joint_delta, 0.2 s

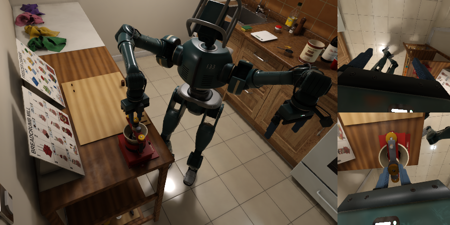R joints 124 19 -122 76 -54 81 161, 529 -116 253, 1 1 -100, -90 44 0, 27. L joints 150 49 -131 65 -61 113 -125, 438 432 433, 0 0 -100, 72 -69 0, 110. Torso joints 407. Base. Camera 1095 266 989, -66 -27 -71, -47 88 10

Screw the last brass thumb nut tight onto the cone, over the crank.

R499501501501499500495515
